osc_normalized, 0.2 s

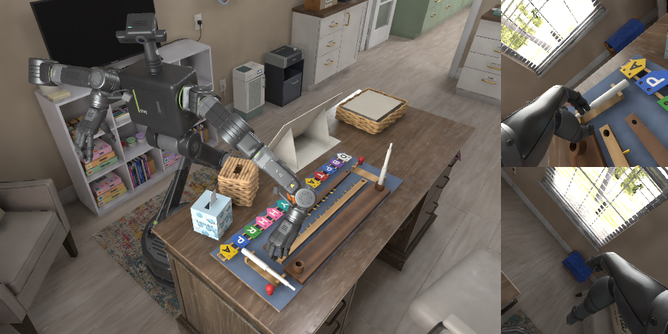R 431 77 1148, -1 -1 -100, 100 0 -1, 96, tips 15 -12 123, 21 106 124, 4 106 125, -13 107 122, -28 104 102. L 368 698 867, 0 0 -100, -94 33 0, 25, tips 15 -27 125, 24 -67 125, 7 -67 125, -10 -40 66, -22 -39 60. Base. Camera 1097 955 1838, -71 -34 -62, -43 90 -1

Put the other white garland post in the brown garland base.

[0.000, -0.004, 0.001, 0.000, 0.000, 0.000, -1.00, 0.000, 0.000, 0.000, 0.000, 0.000, 0.000, 0.000, 0.000, 0.000, 0.000, 0.000, 0.000, 0.000, 0.000, 0.000, 0.000, -0.003, 0.002, 0.000, 0.000, 0.000, 0.46, 0.000, 0.000, 0.000, 0.000, 0.000, 0.000, 0.000, 0.000, 0.000, 0.000, 0.000, 0.000, 0.000, 0.000, 0.000, 0.173, -0.057, 0.000]
